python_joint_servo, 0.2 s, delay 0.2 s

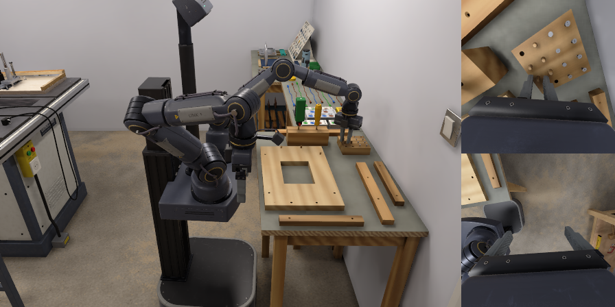R joints -30 -28 -41 91 -39 105 -20, 206 -484 272, 0 0 -100, 0 -100 0, 110. L joints -8 52 -12 56 -12 73 61, 624 220 55, 0 0 -100, 84 -54 0, 20. Torso joints 454. Base. Camera 260 -1264 810, -9 86 -49, 100 10 -2
right.servo_j([-0.518, -0.492, -0.708, 1.580, -0.685, 1.824, -0.356])
right.gripper.move(0.110)
left.servo_j([-0.132, 0.912, -0.202, 0.975, -0.202, 1.270, 1.063])
left.gripper.move(0.020)
torso.move(0.454)
base.move(0.000, 0.000, 0.000)

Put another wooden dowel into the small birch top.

left.servo_j([-0.130, 0.915, -0.203, 0.979, -0.202, 1.264, 1.064])
left.gripper.move(0.000)
